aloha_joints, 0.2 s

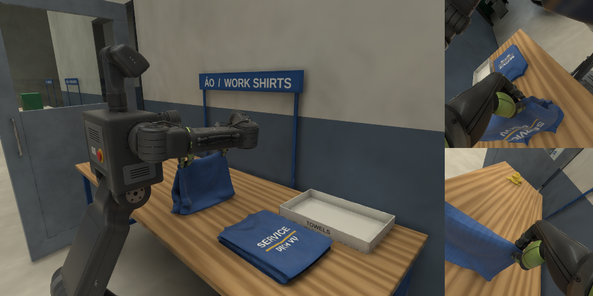R joints 87 14 -85 70 109 -60 -39, 523 74 238, 1 5 -100, 2 100 5, 3, tips 15 29 124, 21 48 125, 4 47 125, -12 47 122, -28 49 109. L joints 69 45 -66 136 87 -72 -2, 292 57 236, 0 5 -100, -3 100 5, 3, tips 14 -33 125, 22 -51 126, 2 -50 125, -13 -48 122, -27 -49 109. Torso joints 473. Base. Camera -290 -934 619, 61 75 -26, 77 -64 -3
[1.208, 0.786, -1.147, 2.365, 1.517, -1.265, -0.029, 0.03, 0.014, -0.033, 0.125, 0.022, -0.051, 0.126, 0.002, -0.050, 0.125, -0.013, -0.048, 0.122, -0.027, -0.049, 0.109, 1.512, 0.236, -1.477, 1.223, 1.897, -1.047, -0.675, 0.03, 0.015, 0.029, 0.124, 0.021, 0.048, 0.125, 0.004, 0.047, 0.125, -0.012, 0.047, 0.122, -0.028, 0.049, 0.109, 0.473, 0.000, 0.000, 0.000]

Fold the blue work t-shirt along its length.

[1.215, 0.680, -1.196, 2.329, 1.445, -1.290, 0.030, 0.00, 0.020, -0.075, 0.104, 0.018, -0.027, 0.114, 0.005, -0.040, 0.120, -0.012, -0.047, 0.121, -0.028, -0.049, 0.109, 1.475, 0.314, -1.458, 1.280, 1.896, -1.032, -0.701, 0.00, 0.019, 0.065, 0.108, 0.019, 0.027, 0.115, 0.005, 0.037, 0.119, -0.012, 0.047, 0.122, -0.027, 0.049, 0.109, 0.473, 0.000, 0.000, 0.000]
